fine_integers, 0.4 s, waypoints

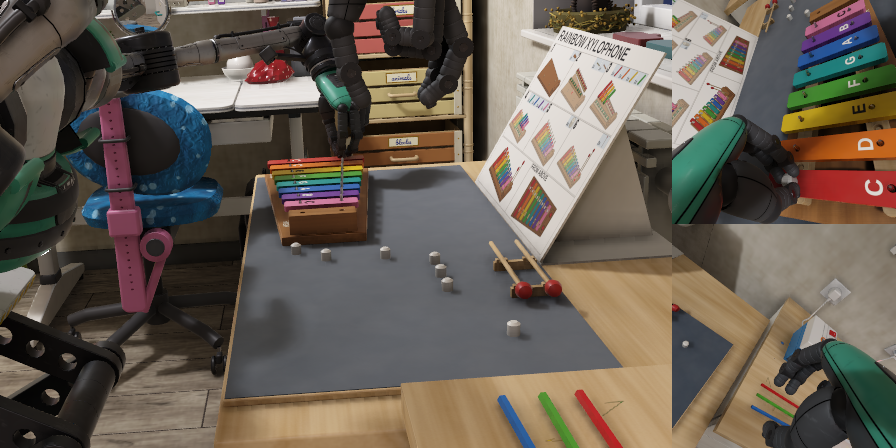R 504 -262 299, 0 0 -100, 100 0 0, 36, tips 15 21 124, 24 73 125, 6 72 125, -10 40 66, -21 39 60. L 494 595 68, 0 -1 -100, -50 86 -1, 4, tips 16 -36 124, 23 -54 125, 5 -56 125, -10 -40 58, -21 -40 53. Camera 434 -939 403, 3 96 -29, 100 -4 -5
50408,-26162,29915,-22207,-22215,-18,3618,1521,2117,12407,2368,7259,12511,603,7209,12485,-994,3992,6637,-2145,3948,5957,49417,59532,6845,-8174,30301,-98,389,1564,-3618,12374,2343,-5384,12452,538,-5630,12506,-982,-3991,5833,-2121,-4033,5263

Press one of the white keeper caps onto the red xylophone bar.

50486,-26111,29871,-22212,-22206,3,3616,1524,2169,12426,2364,7194,12521,600,7180,12508,-998,3997,6599,-2101,3968,5973,49474,59509,6074,-8174,30342,-84,0,1782,-6036,11363,2099,-4332,12019,557,-4382,11904,-1034,-4091,5755,-2138,-4175,5103
